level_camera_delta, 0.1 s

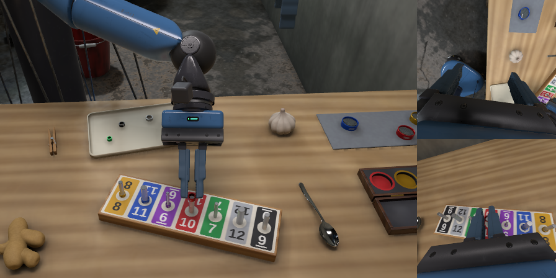R -5 473 380, 2 59 -81, -100 0 -3, 12. L 170 349 749, 6 100 -6, -5 -6 -100, 94. Camera 546, 3 69 72, 100 -4 0

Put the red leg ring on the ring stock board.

R500506500500500500488 L500500500
